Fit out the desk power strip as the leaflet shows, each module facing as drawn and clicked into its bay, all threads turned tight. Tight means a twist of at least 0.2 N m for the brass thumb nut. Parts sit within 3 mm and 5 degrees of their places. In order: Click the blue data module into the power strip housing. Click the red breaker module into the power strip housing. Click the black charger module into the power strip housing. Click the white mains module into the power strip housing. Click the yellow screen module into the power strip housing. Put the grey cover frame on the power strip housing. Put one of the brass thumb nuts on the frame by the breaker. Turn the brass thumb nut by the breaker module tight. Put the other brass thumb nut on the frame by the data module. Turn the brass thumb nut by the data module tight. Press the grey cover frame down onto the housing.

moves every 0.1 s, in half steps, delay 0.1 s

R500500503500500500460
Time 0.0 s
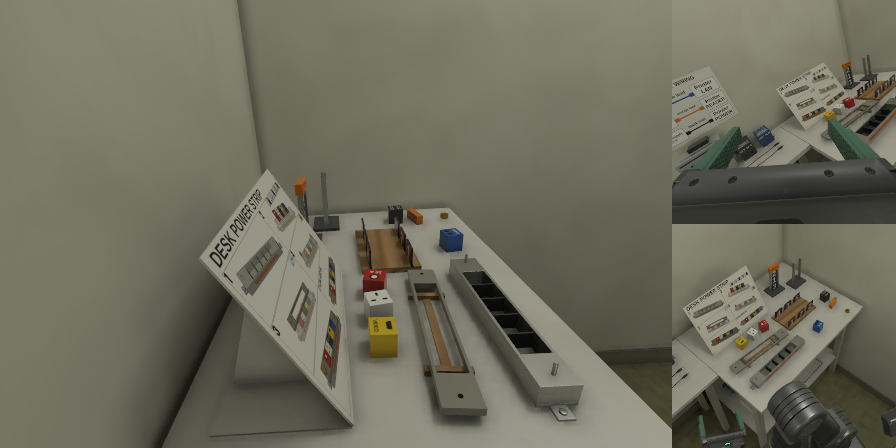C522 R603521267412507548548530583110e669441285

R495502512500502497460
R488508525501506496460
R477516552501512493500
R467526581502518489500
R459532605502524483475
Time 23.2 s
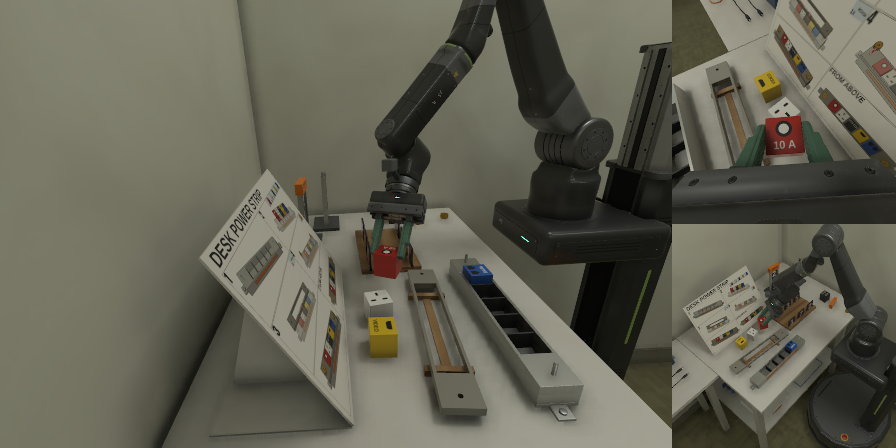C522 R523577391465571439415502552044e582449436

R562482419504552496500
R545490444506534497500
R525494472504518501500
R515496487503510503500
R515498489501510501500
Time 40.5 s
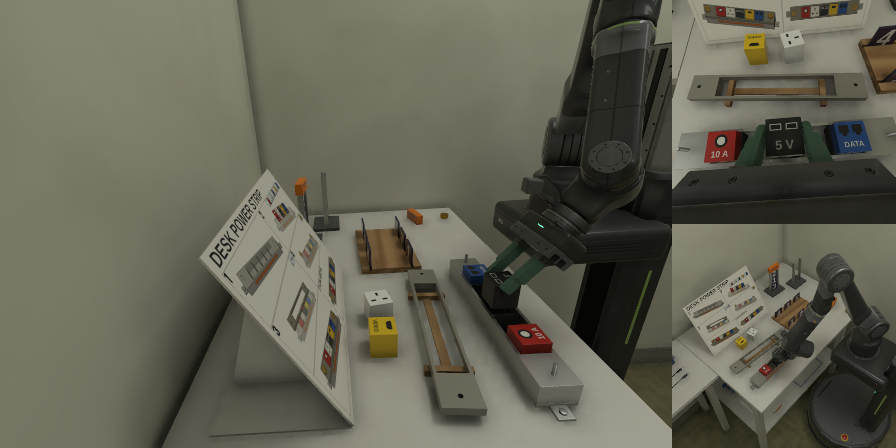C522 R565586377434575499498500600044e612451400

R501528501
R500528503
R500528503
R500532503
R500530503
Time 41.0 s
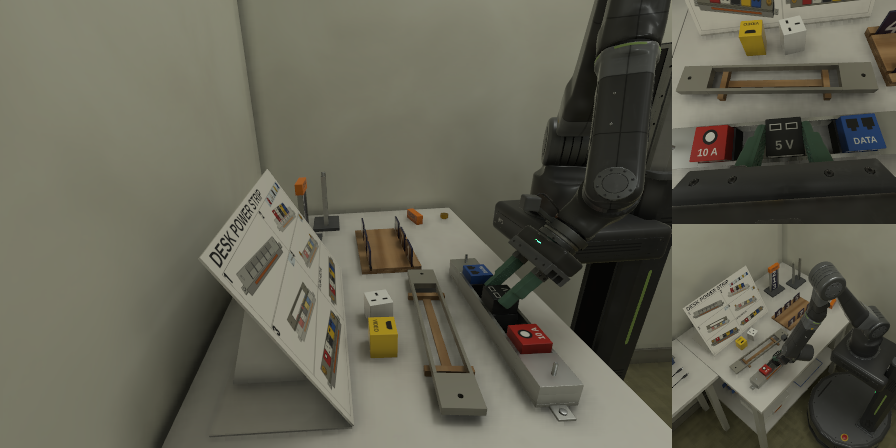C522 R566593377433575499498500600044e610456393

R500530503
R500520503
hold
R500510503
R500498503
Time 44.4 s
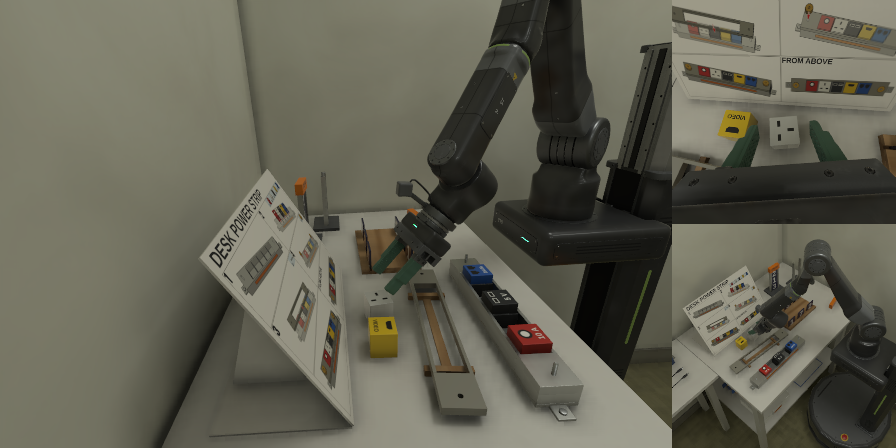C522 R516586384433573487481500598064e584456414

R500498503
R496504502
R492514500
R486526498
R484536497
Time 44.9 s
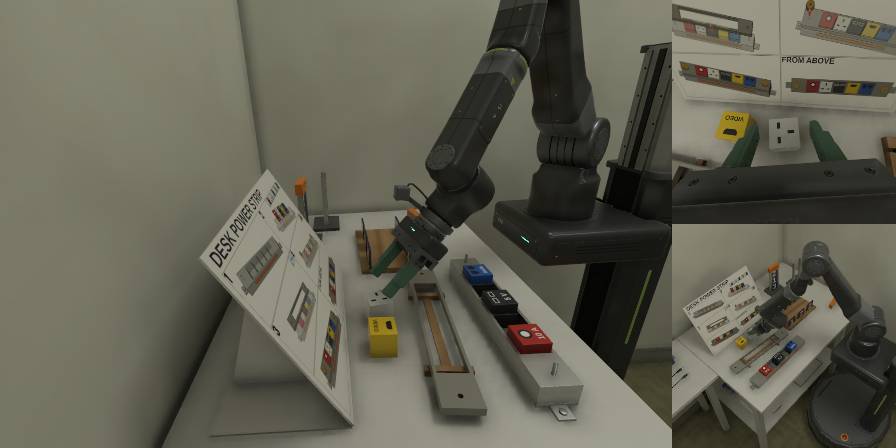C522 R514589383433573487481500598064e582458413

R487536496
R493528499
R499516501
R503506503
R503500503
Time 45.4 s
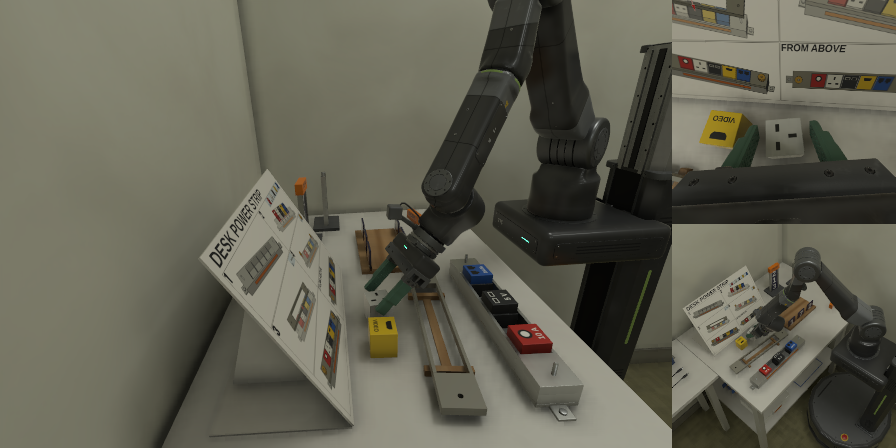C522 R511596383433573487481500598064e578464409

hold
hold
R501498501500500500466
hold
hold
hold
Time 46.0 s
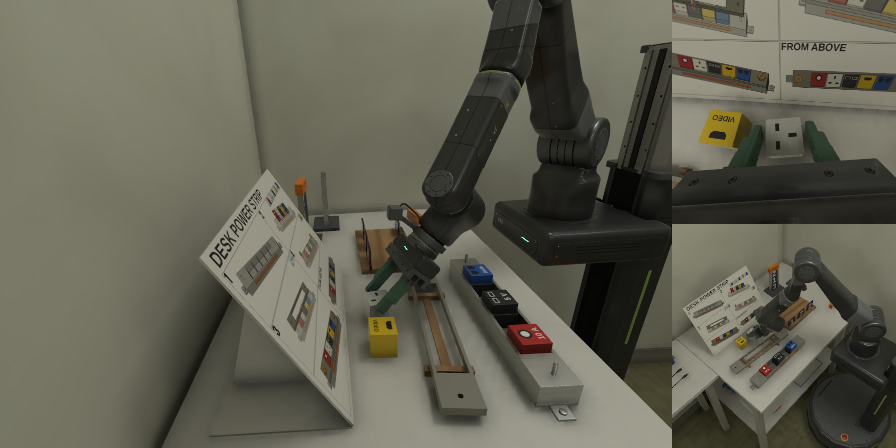C522 R511596383433573487481500598044e578464409

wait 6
R503498503
hold
hold
hold
R503492503
R503486503
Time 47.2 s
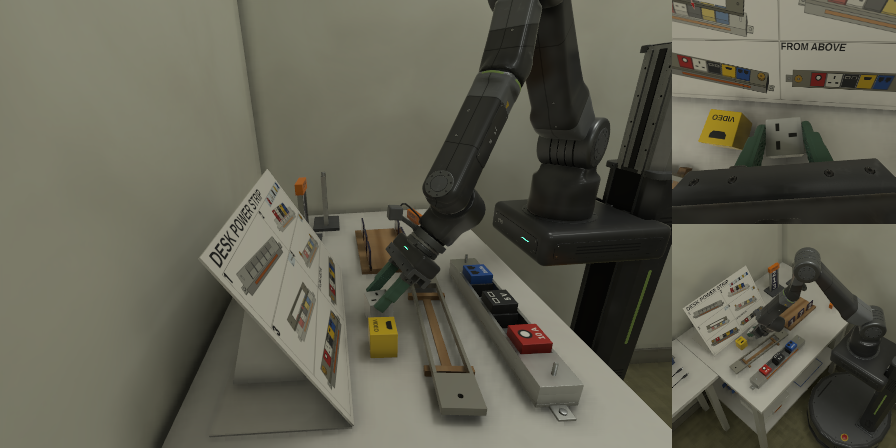C522 R512596383433573487481500598044e578464409

R501472501
R504460501499498501500
R521450498500484500500
R541446491503466500500
R564448480503450497500
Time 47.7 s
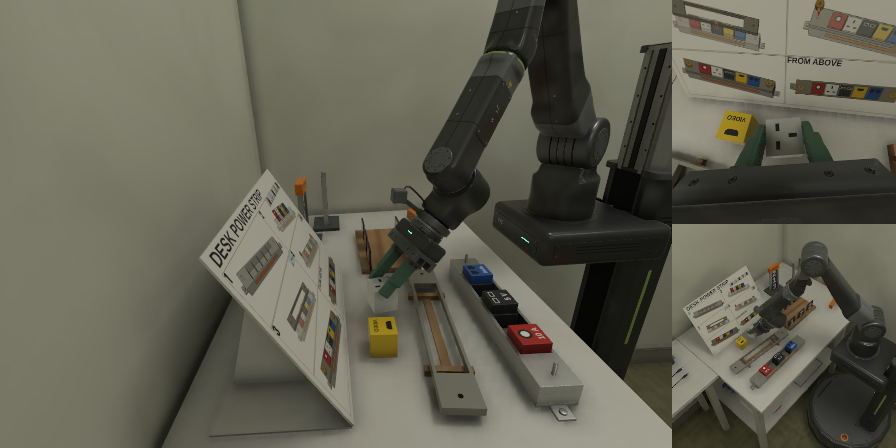C522 R516585382435573480469499595044e585455415

R584460473500442494500
R573476479500452494500e526470534
R546486482499468499500e504486531
R525490485497478500500
R525492487496482499500
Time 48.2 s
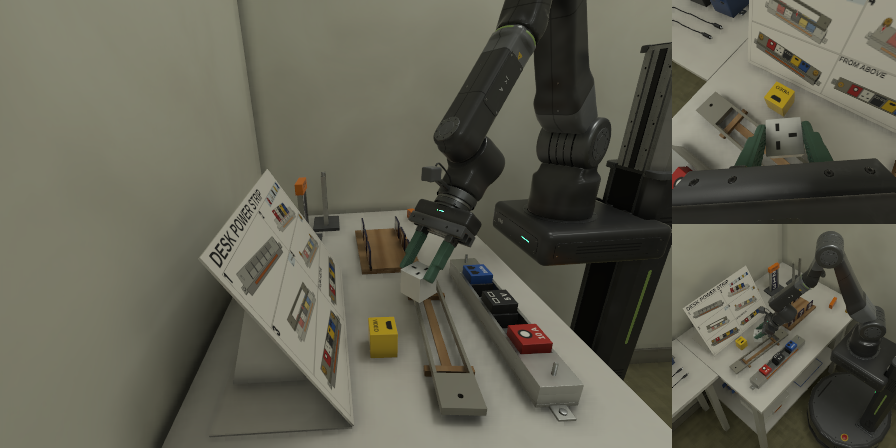C522 R530579376448575458437500578044e591448423

R529492489497482497500
R529492489499482499500
R529492489499482499500
R550488480497468500500
R582482469496448502500
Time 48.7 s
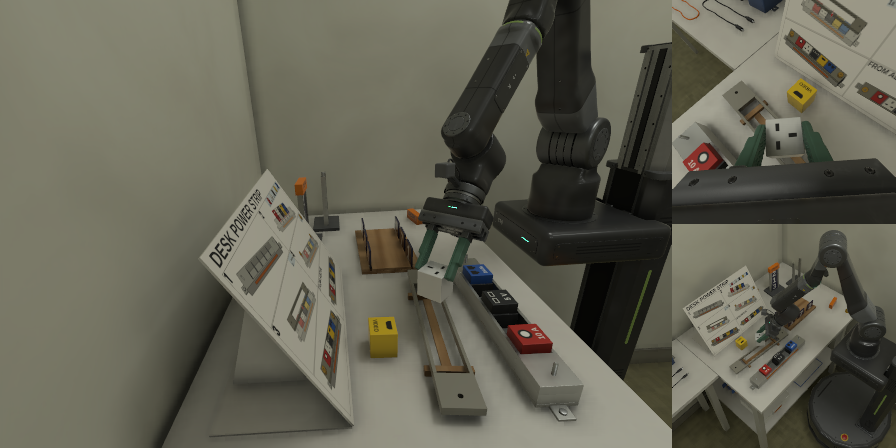C522 R539577372459574447423502563044e594446424

R600480464496434502500
R604484465496430502500
R598494472499432501500
R585506480500438503500
R559520489501456501500
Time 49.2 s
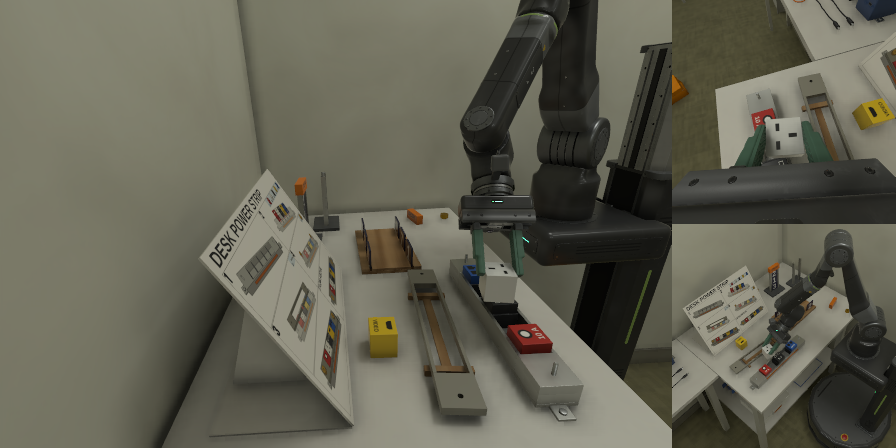C522 R564574364494573432400501509044e598444423

R531530493500476500500
R511526499500490500500
R503518503
hold
R501502501
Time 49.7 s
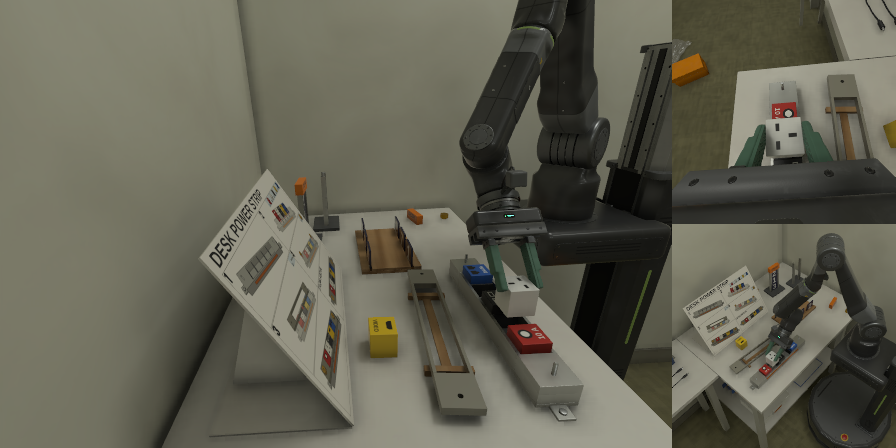C522 R568580363502573432400501498044e594448420

hold
hold
R501504499
R501514496500500503500
R500522497
R500526500
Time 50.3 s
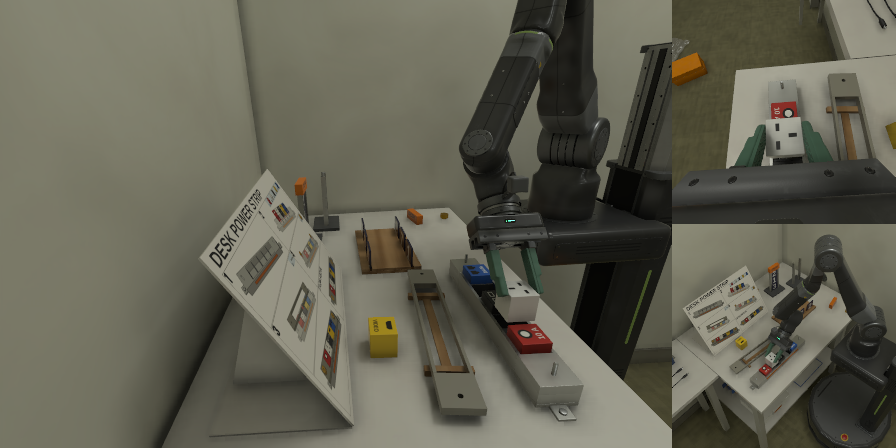C522 R568583362501573432400499498044e592450418

R500528503
R502528504
R503526503
R500530500
R500530500
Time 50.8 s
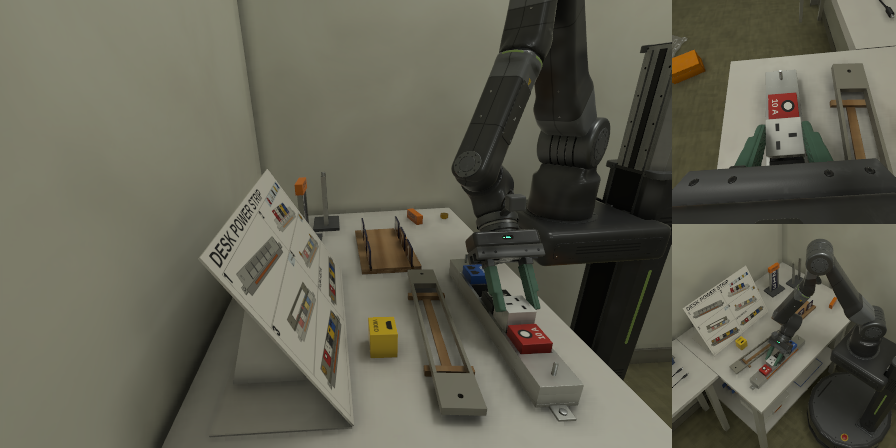C522 R568590362501573432400499498044e585455414

R500532500
R500532500
R500530500
hold
hold
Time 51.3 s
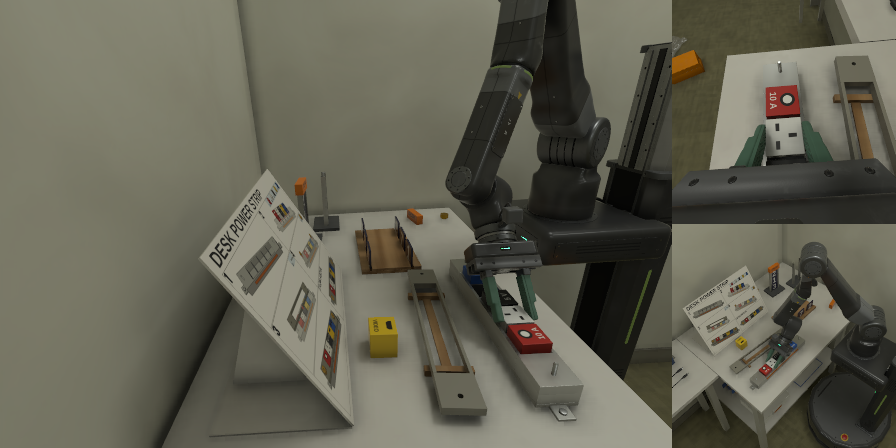C522 R568594362501572431400500498044e581459413

R500508500
R501498501
R501496501
hold
hold
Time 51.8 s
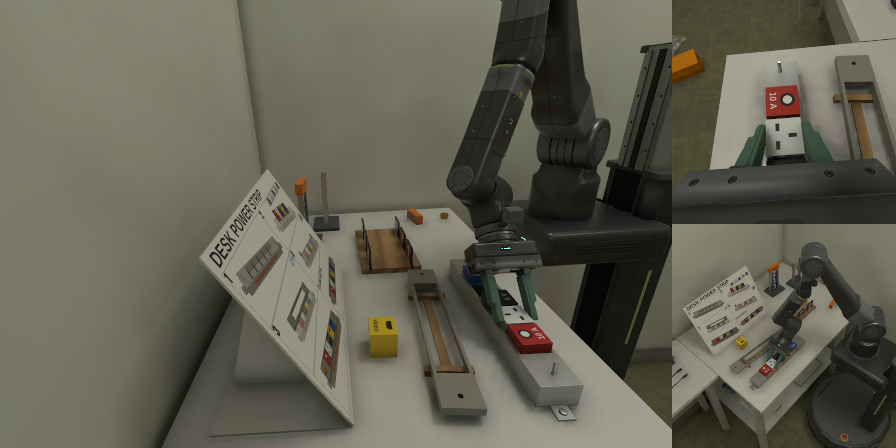C522 R568594362501573432400500498044e582458413

R501496501500500500520
hold
hold
hold
R500496503
hold
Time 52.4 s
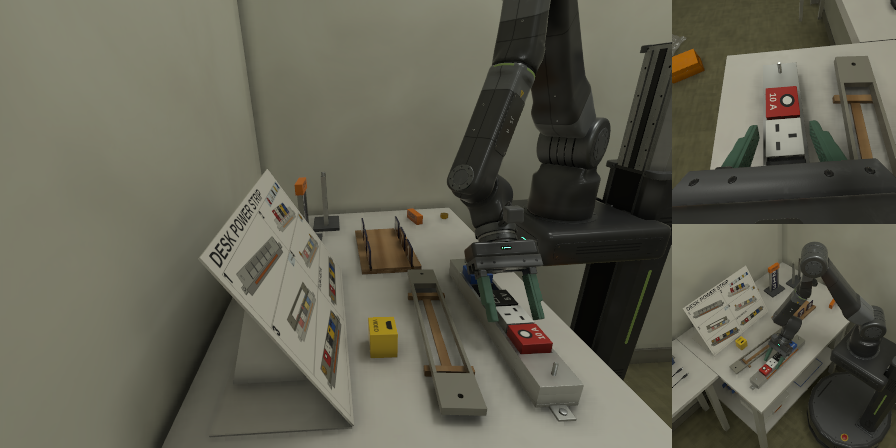C522 R568594362501573432400500498064e582458413

hold
hold
R501494501
R501484501
R501468501
R494454503
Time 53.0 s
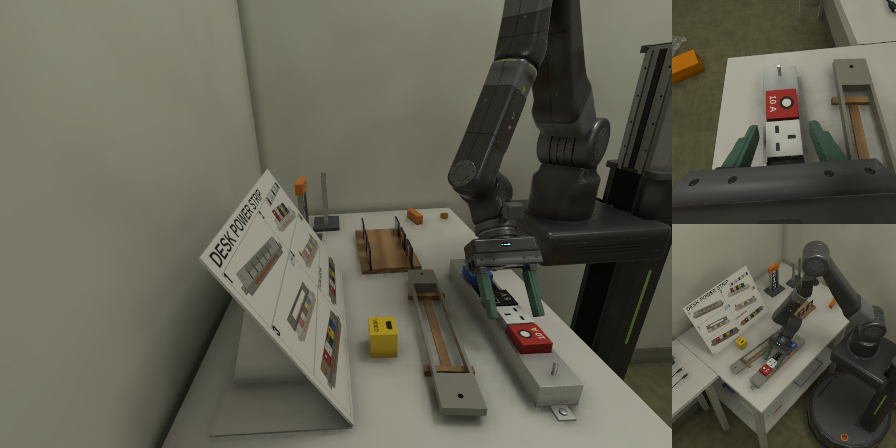C522 R568589362501573432400500498064e585455414

R465446506
R431448508499502501500
R401460511
R386472516499502499500
R378480516500504500500
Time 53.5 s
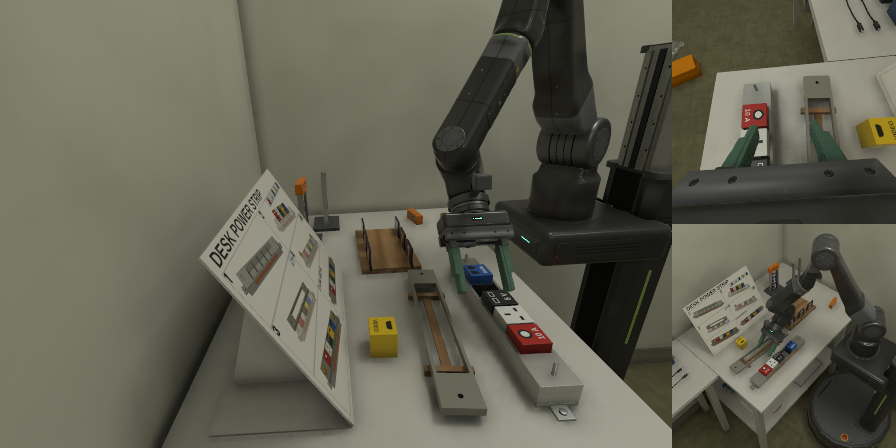C522 R548579364501572431400500499064e586452422

R378486516
R377492513501504501500
R380504513
R407520505501504501500
R439532496
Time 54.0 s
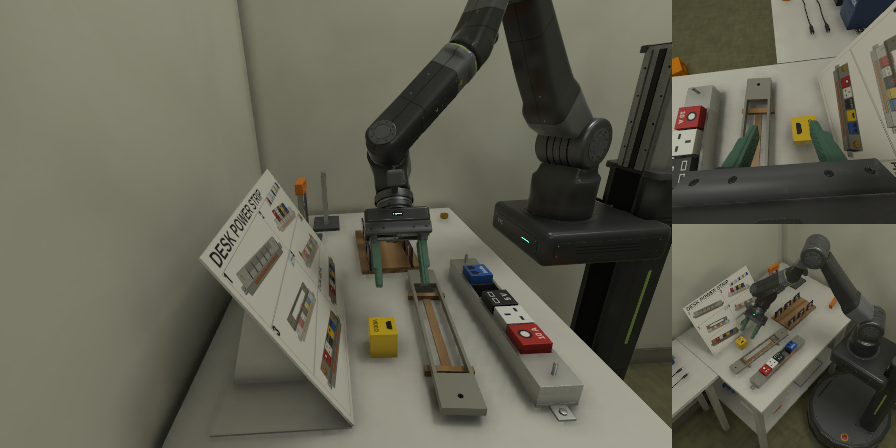C522 R517580367499573432400500502064e573461423

R473534489500502500500
R492530490
R503518494
hold
hold
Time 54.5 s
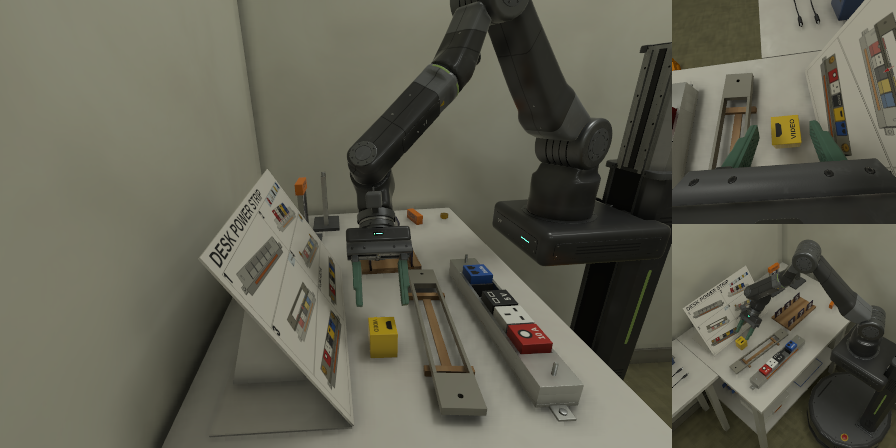C522 R514586365498573432400500503064e568466421

hold
R500504497
R500514492
R499528483
R500536479501498501500
R501534484
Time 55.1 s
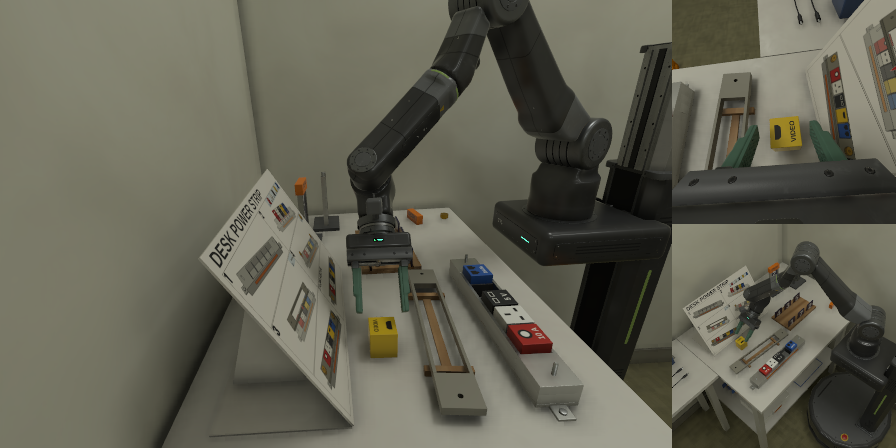C522 R513590362498573432400500503064e565470418

R503528494
R501516499499500501500
R501508501
hold
hold
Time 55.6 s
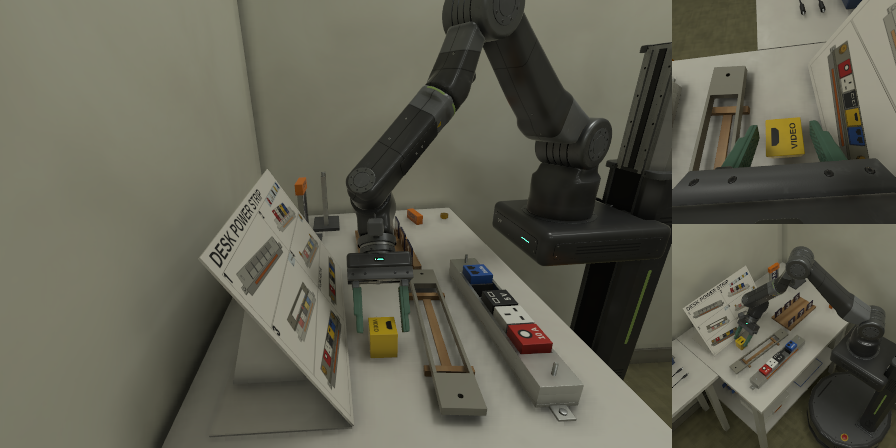C522 R513596360498574432400499502064e563474416

R501498501500500500466
hold
hold
hold
hold
hold
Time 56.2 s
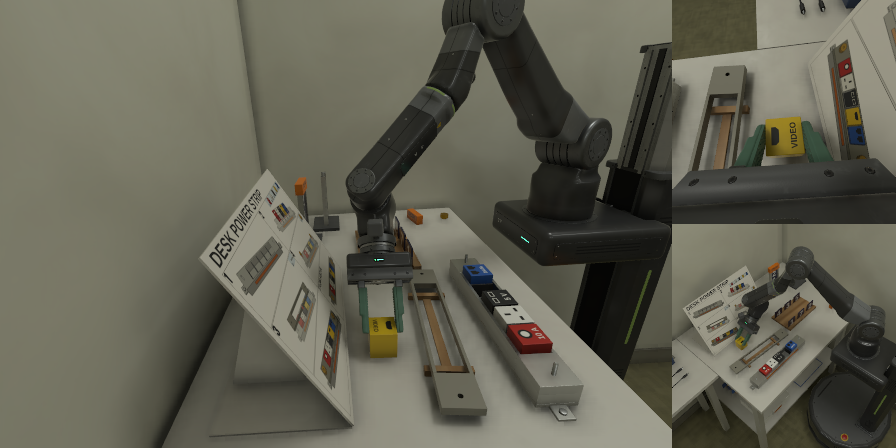C522 R513596360498574432400500502044e563474416

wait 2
R501492501
R501482501
R504462501500498500500
R512446505500490503500
R535438512505462510500
R562442521511434515500
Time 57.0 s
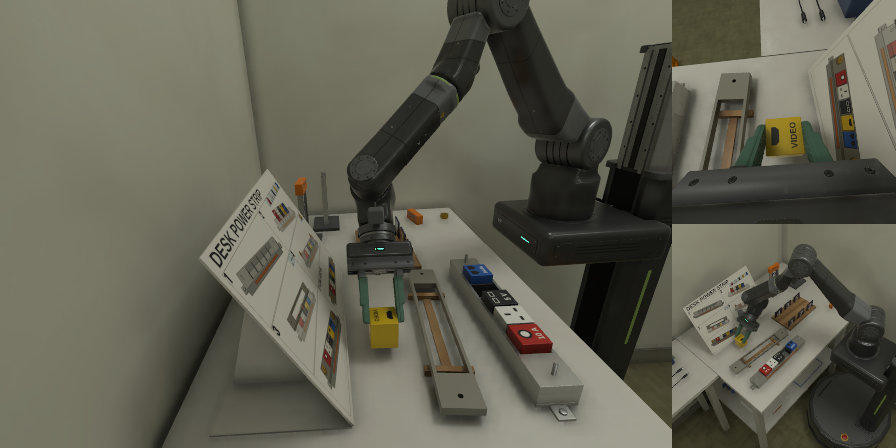C522 R515588361501574433400498496044e568467418

R578458527513416515500
R582474531513408515500
R581484536512406514500
R578486539513406512500
R577486540513406509500
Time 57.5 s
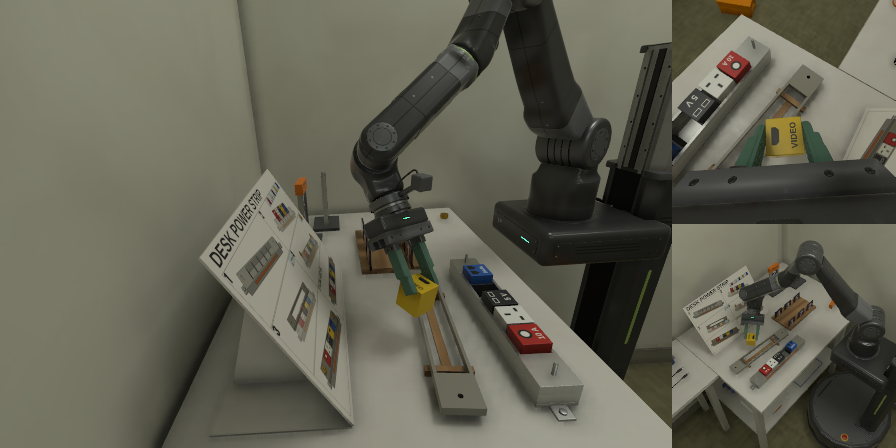C522 R534579368535583456433489426044e576462415

R573488542513406506500
R567488542514406505500
R562486542516406503500
R557486541516406501500
R551486538514406499500
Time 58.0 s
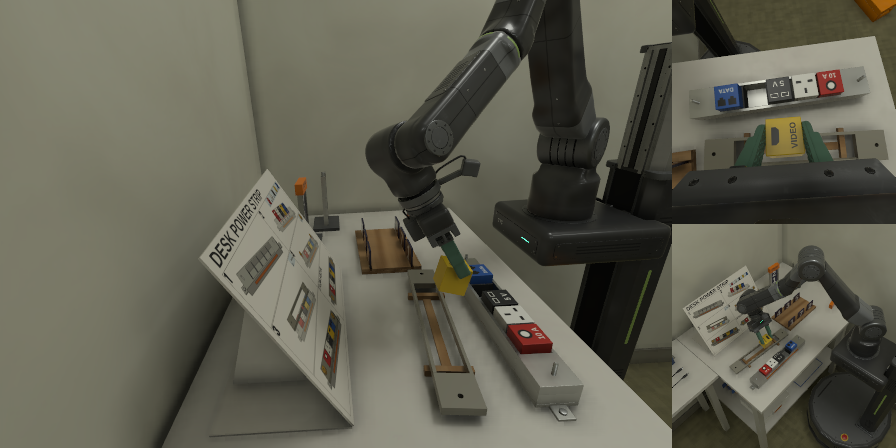C522 R552576379547588505512499401044e585460406

R547486537514406496500
R541484535517406493500
R537486531517408491500
R535490527518408489500
R531498525518408486500
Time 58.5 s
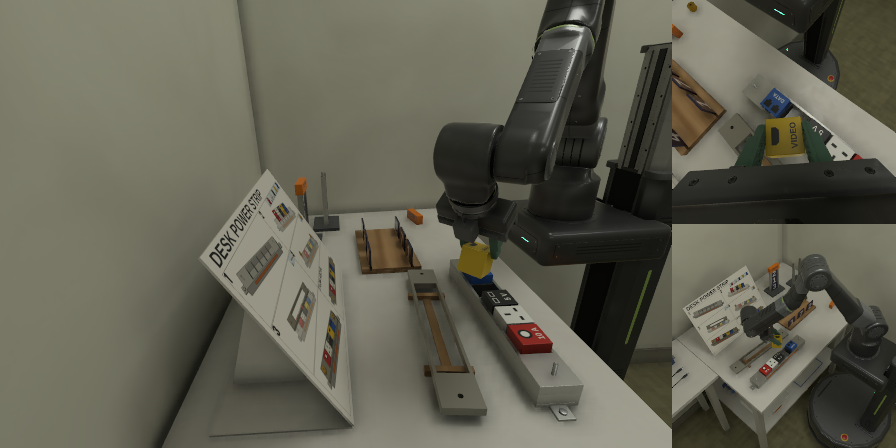C522 R562572387527582551583507444044e598458397

R526508518516412485500
R518526513514434488500
R512540508508460491500
R506536505504482496500
R503522503
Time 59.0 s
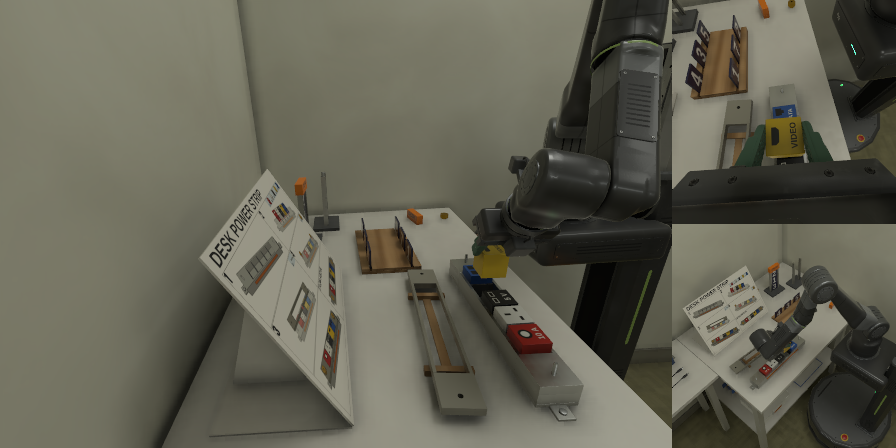C522 R568579391499573568600500502044e605461389

hold
hold
hold
R500508503497500500500
R500516506
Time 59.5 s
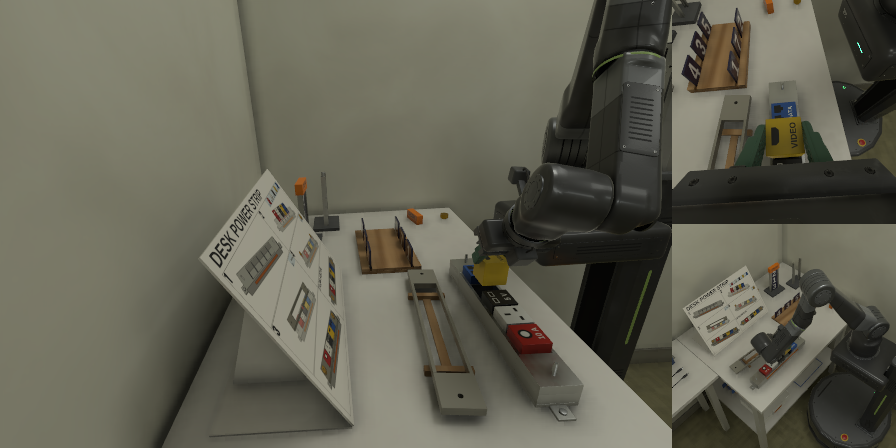C522 R568581391499574568600500502044e605462388

R500522506
R500526503
R501528501
R501528501
R501528501
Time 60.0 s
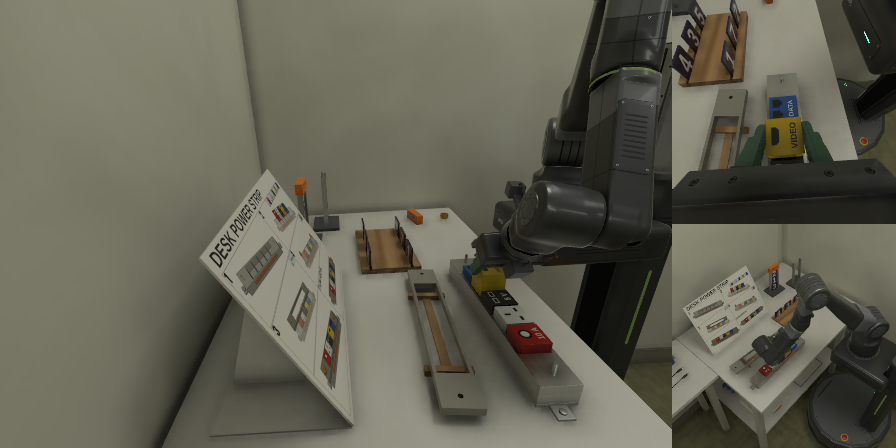C522 R568588391499574568600500502044e603466385

R500528503
R500530503
R500532503
R500532503
R500528503
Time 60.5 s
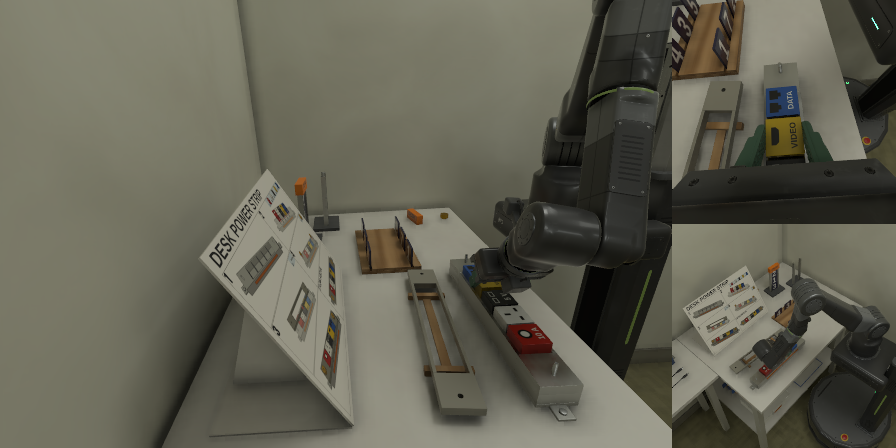C522 R568595391499573568600500502044e601471381

hold
hold
R500508503
R500498503
R500496503
